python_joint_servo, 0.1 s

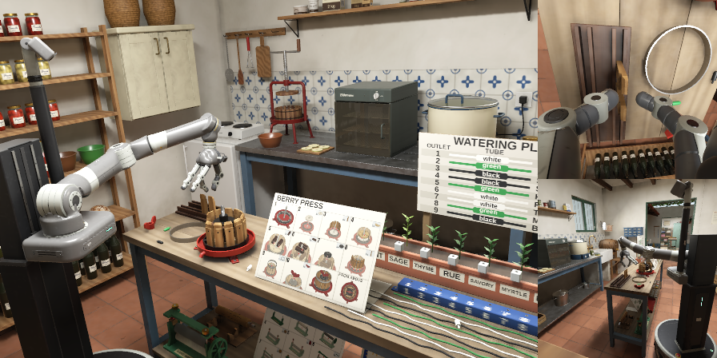R joints -92 83 -100 67 28 140 87, 401 544 171, -6 -13 -99, -46 -88 14, 22, tips 0 -24 175, 30 125 157, 0 21 178, -30 125 157. Torso joints 718. Base. Camera 1148 -1282 799, -24 92 -30, 97 23 -8
arm.servo_j([-1.606, 1.445, -1.753, 1.163, 0.495, 2.436, 1.519])
arm.gripper.move(0.022)
arm.move_thumb(0.000, -0.024, 0.175)
arm.move_index(0.030, 0.125, 0.157)
arm.move_middle(0.000, 0.021, 0.178)
arm.move_ring(-0.030, 0.125, 0.157)
torso.move(0.718)
base.move(0.000, 0.000, 0.000)

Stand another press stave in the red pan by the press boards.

arm.servo_j([-1.610, 1.470, -1.754, 1.181, 0.532, 2.419, 1.524])
arm.move_thumb(0.000, -0.023, 0.175)
